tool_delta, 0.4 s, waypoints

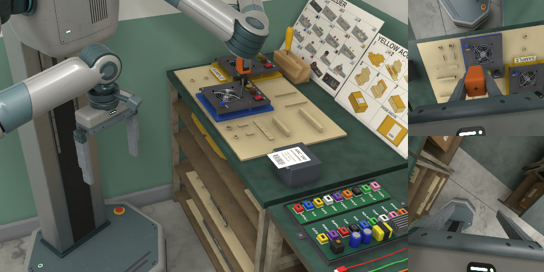R -208 728 939, 0 100 0, -64 0 -77, 128. L 154 818 1671, 0 100 0, -39 0 92, 42. Base. Camera 1027, 1 57 82, 100 -1 0

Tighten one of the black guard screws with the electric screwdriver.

R500500500500500500500 L500500504500501500490
